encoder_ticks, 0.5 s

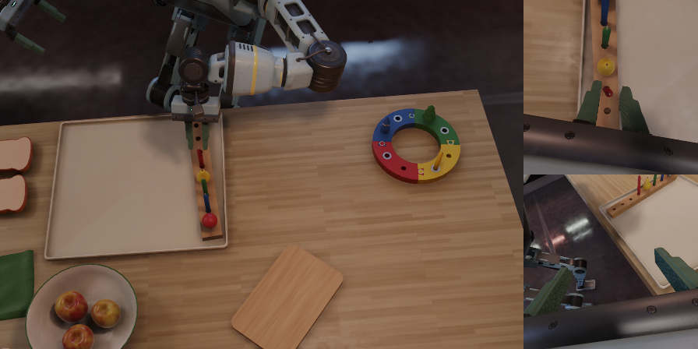R joints 87 48 -24 114 -62 89 -37, 440 -169 243, -11 82 -56, 99 15 2, 110. L joints 119 58 -78 122 -112 96 82, 522 292 128, 39 16 -91, 36 -93 -1, 25. Torso joints 304. Base. Camera 1291 867 1464, -48 -25 -84, -43 90 -2
3035,2593,1774,3339,1348,3059,1628,110,3407,2710,1165,3441,771,3141,2979,25,304,0,0,2048

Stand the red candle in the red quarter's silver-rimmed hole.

3036,2593,1775,3339,1348,3059,1629,110,3339,2717,1137,3447,699,3083,2997,25,304,0,0,2048
